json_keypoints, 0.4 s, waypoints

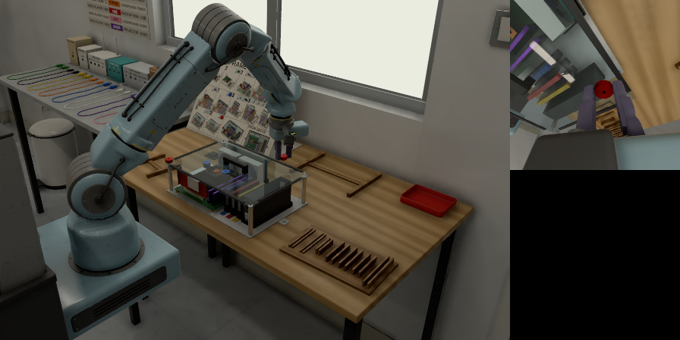R 589 -51 139, 0 0 -100, 92 -39 0, 21. Base. Camera -358 -864 742, 64 61 -46, 69 -72 0
{"arm": {"points": [588.6, -51.0, 259.4, 569.7, -42.6, 139.4, 607.6, -58.7, 139.4]}, "base": [0.0, 0.0, 0.000]}

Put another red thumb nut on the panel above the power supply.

{"arm": {"points": [600.4, -118.5, 254.8, 591.4, -114.4, 134.8, 609.9, -122.4, 134.9]}, "base": [0.0, -0.3, 0.000]}
